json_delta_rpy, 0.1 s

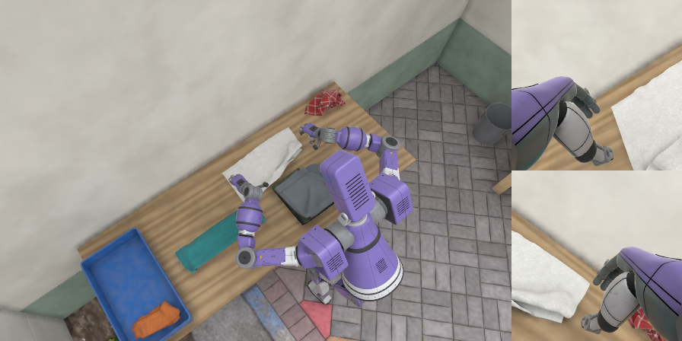R 597 -217 172, 15 0 -99, 99 1 15, 51, tips 14 14 124, 21 80 125, 4 80 126, -13 80 122. L 593 222 173, 16 0 -99, -99 -1 -16, 58, tips 15 -11 125, 21 -83 125, 4 -84 125, -13 -84 122. Base. Camera -118 572 1983, 36 -23 -90, -61 -79 -5

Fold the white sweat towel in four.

{"right": {"position": {"x": 1.5, "y": 0.1, "z": -1.9}, "rotation": {"roll": 0.0, "pitch": -0.3, "yaw": 0.0}}, "left": {"position": {"x": 1.4, "y": -0.4, "z": -2.0}, "rotation": {"roll": 0.0, "pitch": 0.2, "yaw": 0.0}, "grip": 0.61}}
